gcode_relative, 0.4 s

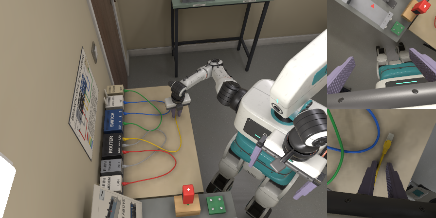R 127 -488 914, -6 -12 -99, -86 52 -1, 22. L 362 91 1377, 0 0 -100, 0 -100 0, 128. Base. Camera 763 76 2075, -42 -44 -79, -69 73 -4

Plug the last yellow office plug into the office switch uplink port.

T1 G91 G1 X-18.4 Y-15.6 Z-0.1 A0.1 B0.2 C0.6 S22.1
